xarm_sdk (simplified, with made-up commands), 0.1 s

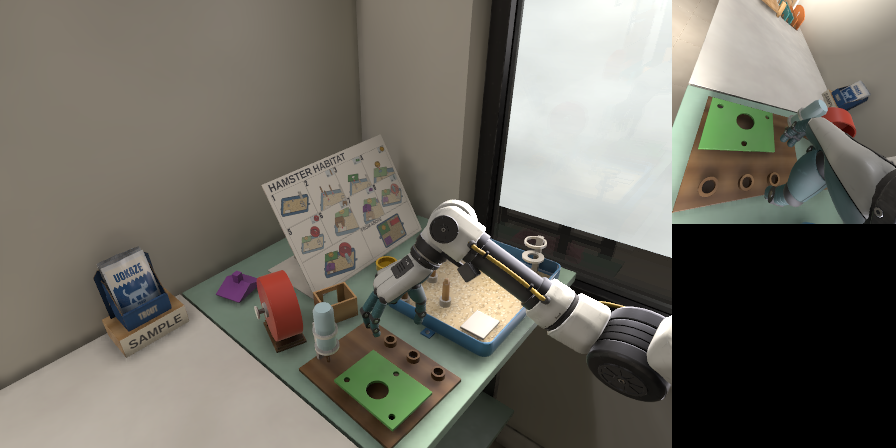R 558 -299 101, 4 -3 -100, 68 73 0, 69, tips 15 5 124, 24 89 125, 7 89 125, -10 41 66, -22 39 59. Base. Camera 259 265 689, 52 -69 -50, -82 -56 -7
arm.set_servo_cartesian([557.9, -299.5, 101.0, 179.7, 2.6, 137.1])
arm.set_gripper_position(613)
arm.move_thumb(14.8, 4.8, 124.3)
arm.move_index(23.7, 88.9, 125.4)
arm.move_middle(6.6, 89.1, 125.1)
arm.move_ring(-9.9, 40.6, 65.9)
arm.move_little(-21.5, 39.0, 59.3)
base.move(0.0, 0.0, 0.0)

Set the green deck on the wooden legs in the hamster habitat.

arm.set_servo_cartesian([543.1, -261.8, 87.1, 180.2, 1.2, 152.1])
arm.set_gripper_position(614)
arm.move_thumb(15.0, 4.4, 124.3)
arm.move_middle(6.6, 88.7, 125.1)
arm.move_ring(-9.9, 40.6, 66.0)
arm.move_little(-21.3, 39.0, 59.4)
